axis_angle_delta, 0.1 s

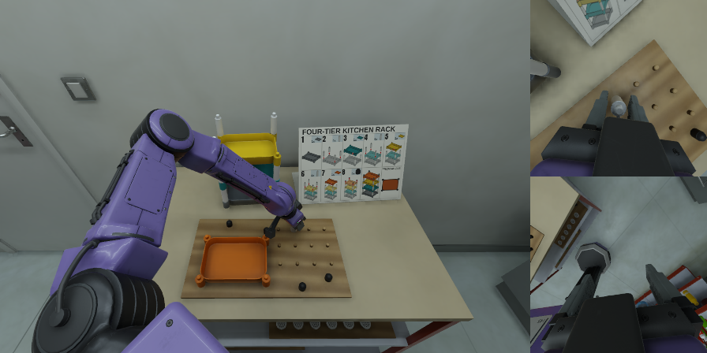R 373 -453 475, 0 0 -100, 0 -100 0, 94. L 563 262 53, 41 -9 -91, -21 -98 0, 38. Base. Head 38 44. Camera 116 51 735, 57 44 -69, 61 -79 0

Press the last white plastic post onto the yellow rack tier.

right position: 0.0 0.0 0.0
left position: 0.0 0.0 -0.1; rotation: -0.38 -0.89 -0.26 0.1
base: 0.0 0.0 0.0
head: -0.2 0.0
